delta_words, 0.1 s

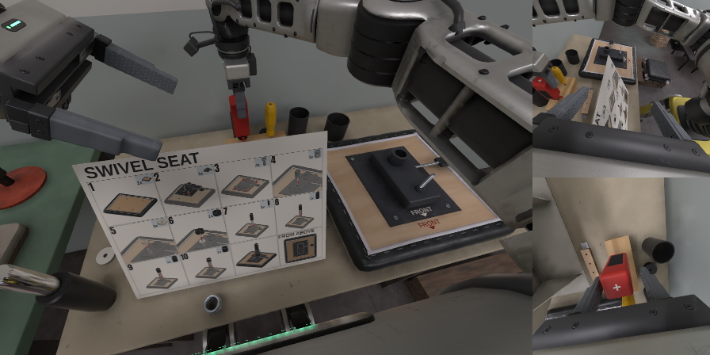R -68 304 468, 0 100 0, -21 0 98, 64. L -120 136 199, 81 58 11, 14 0 -99, 110. Base. Head -12 52. Camera 1249, 0 79 61, 100 0 0

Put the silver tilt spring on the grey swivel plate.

R up 30 tipaway 0 L left 59 up 5 away 12 tipaway 0 B500500500
